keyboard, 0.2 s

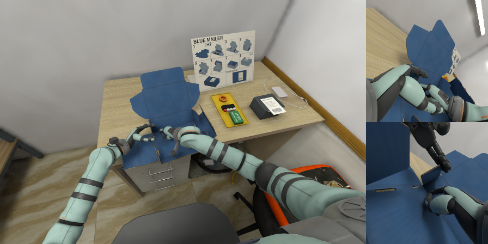R -63 624 380, -15 98 16, -67 -22 71, 0, tips 27 66 80, 21 91 103, 4 34 53. L -115 519 344, 99 3 16, 16 -26 -95, 74, tips 13 2 104, 18 -80 105, 11 -89 104. Base. Head -12 47. Camera 622, 2 79 61, 100 -2 0

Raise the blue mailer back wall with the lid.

R> index 0 3 -1 L> middle -1 4 1
